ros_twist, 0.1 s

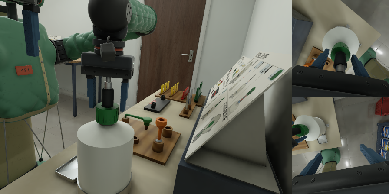R 622 -412 357, 0 0 -100, 0 -100 0, 110. L 708 -234 234, 0 1 -100, -95 -31 0, 65. Camera 929 -582 394, -32 90 -31, 93 36 10

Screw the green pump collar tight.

right_twist: {linear: {x: 0.000, y: -0.001, z: 0.000}, angular: {x: 0.00, y: 0.00, z: 0.00}}
right_gripper: {position: 0.110}
left_twist: {linear: {x: 0.000, y: 0.000, z: 0.000}, angular: {x: -0.03, y: 0.00, z: 2.00}}
left_gripper: {position: 0.065}
